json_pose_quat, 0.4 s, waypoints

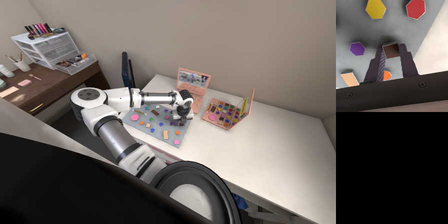R 614 119 30, 1 -1 -100, 51 -86 1, 25. Base. Camera 239 32 622, 56 27 -78, 43 -90 0
{"arm": {"position": [0.614, 0.119, 0.030], "rotation": [0.005, 0.964, 0.266, 0.006], "gripper": 0.025}, "base": [0.000, 0.000, 0.000]}

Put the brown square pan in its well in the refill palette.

{"arm": {"position": [0.653, 0.144, 0.073], "rotation": [0.005, 0.979, 0.203, 0.007], "gripper": 0.021}}
